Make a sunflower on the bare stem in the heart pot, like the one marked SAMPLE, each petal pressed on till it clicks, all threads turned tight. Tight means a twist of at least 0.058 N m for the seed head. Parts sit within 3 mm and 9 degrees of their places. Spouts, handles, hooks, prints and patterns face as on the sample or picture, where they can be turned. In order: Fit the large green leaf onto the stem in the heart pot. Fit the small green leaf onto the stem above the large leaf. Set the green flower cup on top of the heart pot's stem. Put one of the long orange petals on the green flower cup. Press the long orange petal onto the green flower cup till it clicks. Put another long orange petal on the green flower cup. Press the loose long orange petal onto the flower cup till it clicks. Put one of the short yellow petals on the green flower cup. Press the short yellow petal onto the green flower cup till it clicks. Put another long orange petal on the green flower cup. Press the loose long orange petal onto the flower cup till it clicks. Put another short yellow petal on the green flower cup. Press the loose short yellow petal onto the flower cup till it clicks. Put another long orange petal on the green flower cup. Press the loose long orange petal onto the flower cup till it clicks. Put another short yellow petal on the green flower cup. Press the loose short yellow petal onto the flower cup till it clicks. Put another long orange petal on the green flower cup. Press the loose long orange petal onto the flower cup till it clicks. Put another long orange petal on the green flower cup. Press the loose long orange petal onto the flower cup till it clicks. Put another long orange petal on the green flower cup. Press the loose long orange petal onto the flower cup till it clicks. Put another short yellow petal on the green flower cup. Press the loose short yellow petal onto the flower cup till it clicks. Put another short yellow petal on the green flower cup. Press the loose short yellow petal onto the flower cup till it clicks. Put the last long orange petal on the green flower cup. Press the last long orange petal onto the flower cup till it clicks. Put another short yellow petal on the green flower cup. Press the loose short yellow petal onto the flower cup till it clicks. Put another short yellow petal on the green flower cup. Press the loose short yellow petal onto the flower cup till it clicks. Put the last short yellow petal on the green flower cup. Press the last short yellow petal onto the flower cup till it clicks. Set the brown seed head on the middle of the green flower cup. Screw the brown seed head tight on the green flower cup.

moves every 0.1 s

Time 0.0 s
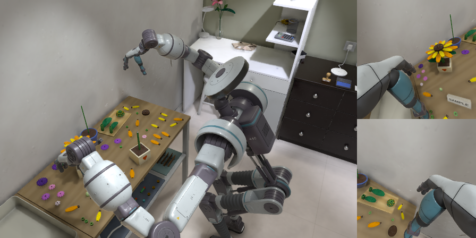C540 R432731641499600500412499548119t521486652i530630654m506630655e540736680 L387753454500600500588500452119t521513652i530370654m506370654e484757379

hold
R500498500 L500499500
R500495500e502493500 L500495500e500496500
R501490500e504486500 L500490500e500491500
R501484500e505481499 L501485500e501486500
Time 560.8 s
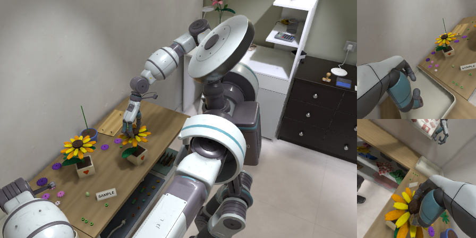C540 R439764535500600501449501414047t521521653i534588655m509590655e532664621 L368733396500600500566500425014t524466633i526418635m509446593e466672298

Rt500501500i500499500m500498500
Rt499500500i500500501m500501500
Rt500499500i500501500
Rm500501500
Rt501499500i500501499m500501500
Rt500498500i500502500m500501500
Rt500495500i500506500m500505500
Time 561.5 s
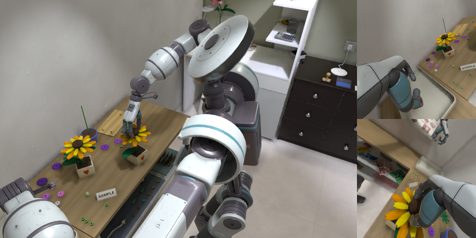C540 R439764535500600501449501414051t521519653i534590655m508592655e532664621 L368733396500600500566500425014t524466633i526418635m509446593e466672298

Rt500493500i500512500m500511499
Rt501495500i500510500
Rt501499500i500505500m500504500
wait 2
Rt500501500
R500500499
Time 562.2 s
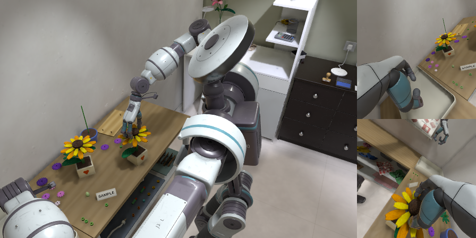C540 R439764535500600501449501414066t521515653i534601655m508601655e532664621 L368733396500600500566500425014t524466633i526418635m509446593e466672298

R501500499500496500500
R501500499500489500500
R500500500500478500500
R499500501500468499500
R500501501500460499500
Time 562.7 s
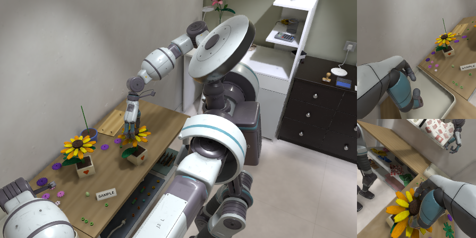C540 R440764535500600501477501403065t521515653i534601655m508601655e527667620 L368733396500600500566500425014t524466633i526418635m509446593e466672298

R499500501499454499500e460506488
R499500501499450499500
R499499501500449499500
R500501501501449499500
R498500501501449499500e450495476
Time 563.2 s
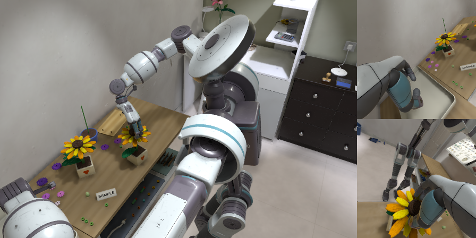C540 R440764536499600500561500421065t521515653i534601655m508601655e505670612 L368733396500600499566500425014t524466633i526418635m509446593e466671298

R498500501501449499500
R499500501502448499500
R498499501502448499500e462492475
R498499501502449499500
R499500501502449500500e472488479
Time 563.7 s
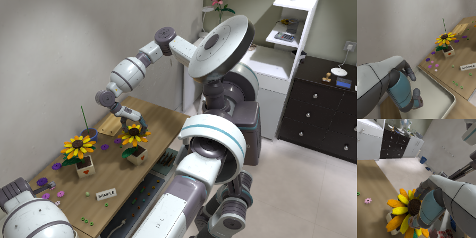C540 R439764536500600499600500503065t521515653i534601655m508601655e485666600 L368733396500600500566500425014t524466633i526418635m509446593e466671298

R499500500501449500500
R499499500501449500500
R498499500501449500500e488485488
R499500500501448500500
R499500500501449501500e499482496
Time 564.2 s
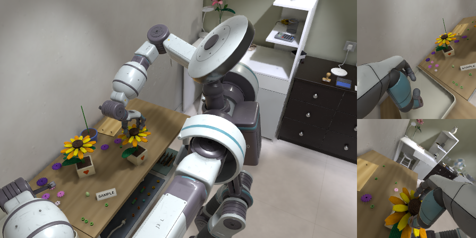C540 R439764536501600500557500582065t521515653i534601655m508601655e478660594 L368733396500600500566500425014t524466633i526418635m509446593e466672298

R500500499501452501500
R499499499501456501500
R500500499500463500500
R500499500500472501500
R500499500500483501500e508491505
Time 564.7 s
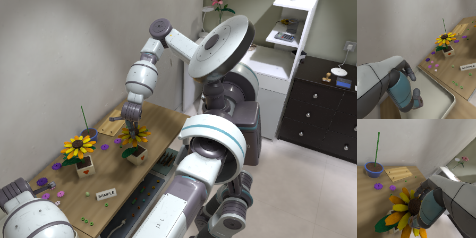C540 R439764536501600501487499599065t521515653i534601655m508601655e482653596 L368733396500600500566500425014t524466633i526418635m509446593e466672298

R499500500500492501500
hold
hold
hold
Rt500503500i500497500m501496500
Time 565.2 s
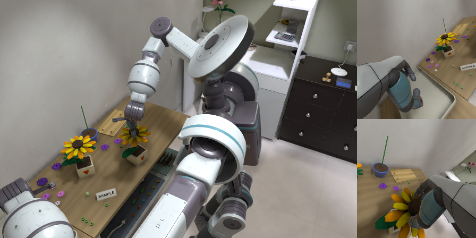C540 R438764536500600501480499598065t521515653i534601655m509601655e482652596 L368733396500600500566500425014t524466633i526418635m509446593e466671298

Rt500505500i500495500m501495500
Ri500495500m500495500
Rt500504500i500494500m500494500
R500500500t500504500i500494500m500494500
Rt500504500i500494500m500494500
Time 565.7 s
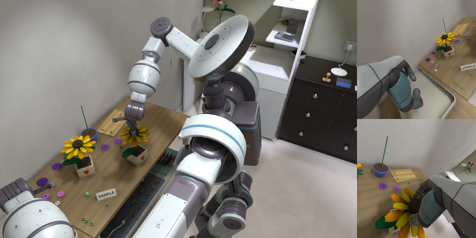C540 R438764536500600501480499598051t521521653i534592655m509593655e482652596 L368733396500600500566500425014t524466633i526418635m509446593e466671298

Rt500504500i500494500m500499500
Rt500499500i500494500
Rt500503499i499498499m500497499
Rt500504499m500496499
R500500499500505500500t500505499
R500500500500512500500
